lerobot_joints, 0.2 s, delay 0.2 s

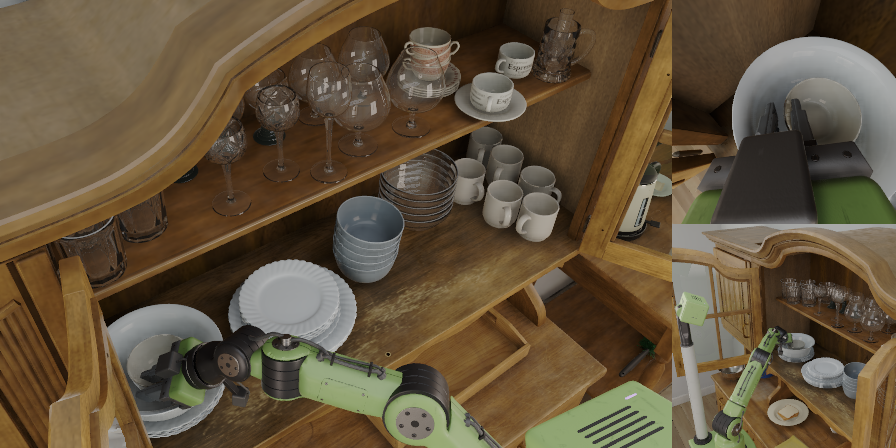R joints -20 45 34 52 18 33 -40, 574 385 103, 56 54 -63, 77 -61 16, 22. Torso joints 370. Camera -72 476 1032, 59 -42 -69, -57 -82 1
{"j1.pos": -20.2, "j2.pos": 45.1, "j3.pos": 33.6, "j4.pos": 52.4, "j5.pos": 18.4, "j6.pos": 33.0, "j7.pos": -39.7, "grip.pos": 24, "t1.pos": 369.6}

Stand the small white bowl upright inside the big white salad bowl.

{"j1.pos": -20.3, "j2.pos": 44.2, "j3.pos": 33.4, "j4.pos": 51.8, "j5.pos": 18.6, "j6.pos": 34.2, "j7.pos": -39.7, "grip.pos": 23, "t1.pos": 369.6}
